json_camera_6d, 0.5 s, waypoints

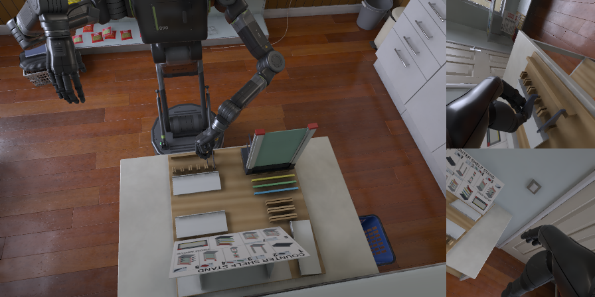R -418 -192 843, -4 48 88, 15 87 -47, 96, tips 15 -12 123, 21 106 124, 4 106 125, -13 107 122, -28 104 102. L -71 29 1207, 5 87 49, 99 -11 10, 0, tips 15 -39 124, 24 -52 125, 6 -53 125, -10 -42 56, -22 -41 51. Base. Camera 1981, 4 -48 -88
{"right": {"position": [-0.418, -0.192, 0.843], "rotation": [0.988, -0.109, 0.107, 0.147, 0.869, -0.472], "gripper": 0.096, "thumb": [0.015, -0.012, 0.123], "index": [0.021, 0.106, 0.124], "middle": [0.004, 0.106, 0.125], "ring": [-0.013, 0.107, 0.122], "little": [-0.028, 0.104, 0.102]}, "left": {"position": [-0.071, 0.029, 1.207], "rotation": [-0.144, -0.478, 0.866, 0.988, -0.113, 0.102], "gripper": 0.000, "thumb": [0.015, -0.039, 0.124], "index": [0.024, -0.052, 0.125], "middle": [0.006, -0.053, 0.125], "ring": [-0.010, -0.042, 0.056], "little": [-0.022, -0.041, 0.051]}, "base": [0.000, 0.000, 0.000]}

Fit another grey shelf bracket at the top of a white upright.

{"right": {"position": [-0.417, -0.193, 0.843], "rotation": [0.988, -0.109, 0.108, 0.147, 0.869, -0.472], "gripper": 0.096, "thumb": [0.015, -0.012, 0.123], "index": [0.021, 0.106, 0.124], "middle": [0.004, 0.106, 0.125], "ring": [-0.013, 0.107, 0.122], "little": [-0.028, 0.104, 0.102]}, "left": {"position": [0.061, -0.100, 1.190], "rotation": [-0.255, -0.462, 0.849, 0.956, -0.255, 0.148], "gripper": 0.000, "thumb": [0.017, -0.057, 0.117], "index": [0.021, -0.042, 0.121], "middle": [0.006, -0.044, 0.120], "ring": [-0.011, -0.042, 0.056], "little": [-0.021, -0.041, 0.051]}, "base": [0.000, 0.000, 0.000]}
